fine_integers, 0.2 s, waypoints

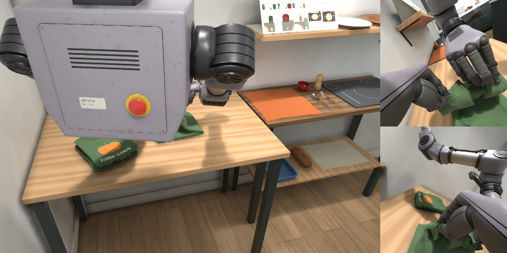R 535 -50 144, -26 35 -90, -20 89 41, 0, tips 13 38 124, 21 50 126, 5 52 126, -11 47 121, -28 48 109. L 633 0 144, -6 -15 -99, -57 81 -9, 0, tips 14 -37 126, 21 -52 126, 5 -52 126, -11 -48 122, -28 -49 109. Base. Camera -543 -189 756, 83 7 -55, 9 -100 1
53477,-4990,14399,3776,-28388,-5783,0,1259,3775,12404,2064,5000,12550,500,5198,12617,-1075,4695,12140,-2836,4843,10907,63315,47,14443,9074,-28933,1873,8,1370,-3716,12552,2083,-5216,12617,500,-5231,12584,-1082,-4792,12192,-2839,-4864,10937,0,0,0

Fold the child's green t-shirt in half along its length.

54696,-7391,14399,3770,-28393,-5767,0,1913,6863,10912,1868,3052,11669,500,4121,12041,-1033,4761,12159,-2877,4823,10876,64325,-2272,14443,9170,-29005,1671,0,1924,-7413,10775,1877,-3199,11738,500,-4343,12142,-1128,-4794,12160,-2868,-4975,10930,-970,2208,0
